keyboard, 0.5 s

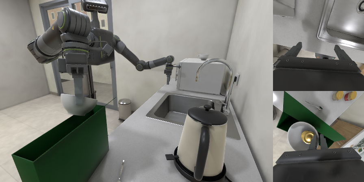R -163 142 343, 2 97 -25, 40 -24 -89, 11. L 302 319 1206, 0 100 0, -30 0 -95, 110. Camera 1342, 0 32 95, 100 1 0

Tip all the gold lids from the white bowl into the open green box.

R> d2 r8 w7 k19 j6 x3
